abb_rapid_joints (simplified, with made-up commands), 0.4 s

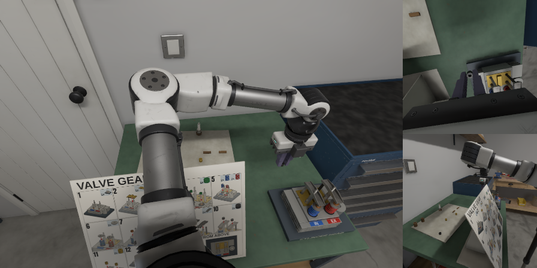R joints -12 106 96 109 -103 -80 -95, 592 -320 161, 1 0 -100, 0 -100 0, 14. Torso joints 683. Base. Camera 251 -11 658, 71 -10 -70, -13 -99 0
MoveAbsJ [-11.8,106.4,95.7,108.9,-103.4,-79.7,-95.1], v10, fine, tool0;
g_MoveTo 14.1;
Set_torso [683.0];
Set_base [0.0,0.0,0.0];

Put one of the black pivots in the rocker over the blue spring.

MoveAbsJ [-3.1,109.1,93.3,112.0,-106.5,-80.1,-107.0], v300, fine, tool0;
g_MoveTo 11.5;
Set_torso [681.8];
Set_base [-0.1,-0.1,0.0];
